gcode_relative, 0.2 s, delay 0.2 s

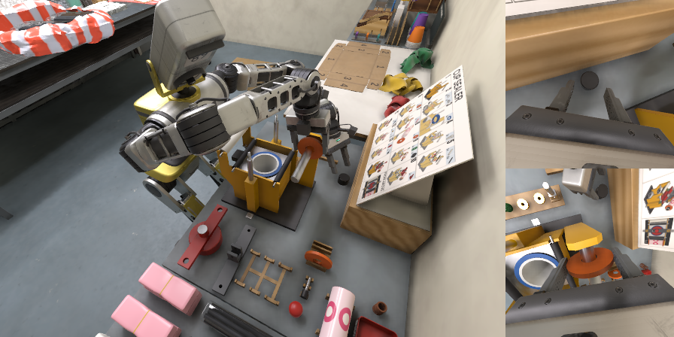R 452 44 239, 21 0 -98, 98 0 21, 79. L 548 182 61, 51 -29 -81, -50 -87 1, 56. Base. Camera 565 -502 749, -34 58 -74, 89 46 -5

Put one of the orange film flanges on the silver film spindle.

T1 G91 G1 X-0.5 Y8.6 Z0.6 A0.0 B0.0 C0.0 S68.7
